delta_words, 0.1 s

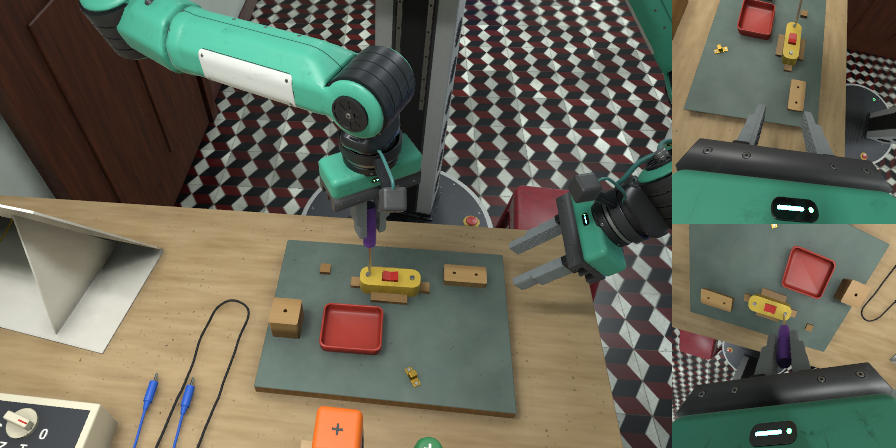R 20 540 451, 0 100 0, -92 0 -38, 16. L 224 598 425, -66 75 8, 12 0 99, 48. Camera 700, -3 77 64, 100 4 0

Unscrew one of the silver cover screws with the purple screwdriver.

R left 1 down 1 ccw 1 close 16
